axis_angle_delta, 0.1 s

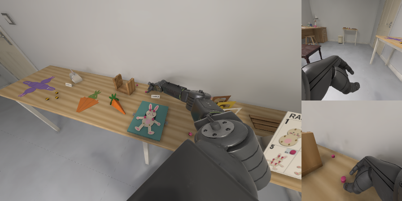R 649 -475 23, 43 39 -81, 67 -74 0, 15, tips 13 20 105, 12 58 106, 5 37 62, -9 34 55, -18 33 50. L 380 427 19, 56 -43 -71, -61 -79 -1, 14, tips 12 -20 105, 13 -58 105, 6 -37 62, -8 -34 55, -18 -33 50. Base. Head -40 46. Camera 113 -52 608, 53 -45 -72, -64 -77 0

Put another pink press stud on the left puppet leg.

right position: 1.1 1.0 -1.0; gripper: 1.5; thumb: 0.0 0.0 0.0; index: 0.0 0.0 0.0; middle: 0.0 0.0 -0.1; ring: 0.0 0.0 0.0; little: 0.0 0.0 0.0
left position: 0.0 0.0 0.0; gripper: 1.4; thumb: 0.0 0.0 0.0; index: 0.0 0.1 0.0; middle: 0.0 0.0 -0.1; ring: 0.0 0.0 0.0; little: 0.0 0.0 0.0
base: 0.0 0.0 0.0
head: 0.1 0.0
